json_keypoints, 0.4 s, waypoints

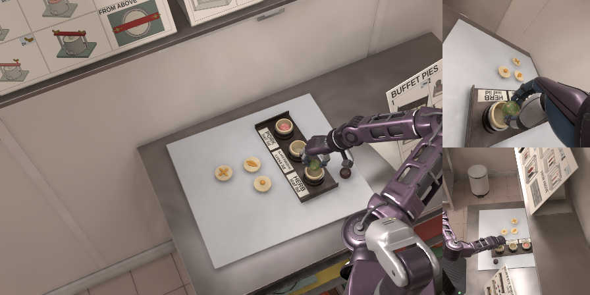R 171 -502 94, 0 0 -100, 99 -17 0, 26, tips 13 19 105, 20 58 105, 5 59 105, -8 34 52, -18 34 47. Base. Camera 239 305 1374, 14 -55 -83, -99 -12 -9
{"arm": {"points": [171.7, -501.8, 214.2, 148.3, -498.1, 94.3, 194.1, -505.9, 94.1], "thumb": [12.8, 19.4, 104.6], "index": [19.6, 58.4, 104.9], "middle": [5.0, 58.5, 105.3], "ring": [-8.0, 33.6, 52.4], "little": [-18.2, 33.7, 47.3]}, "base": [0.0, 0.0, 0.000]}

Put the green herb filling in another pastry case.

{"arm": {"points": [170.7, -500.9, 203.2, 154.3, -498.3, 83.3, 185.9, -503.7, 83.1], "thumb": [11.8, 24.4, 103.6], "index": [19.3, 57.0, 104.6], "middle": [5.1, 55.3, 104.5], "ring": [-8.0, 34.6, 51.4], "little": [-17.6, 33.2, 47.7]}}
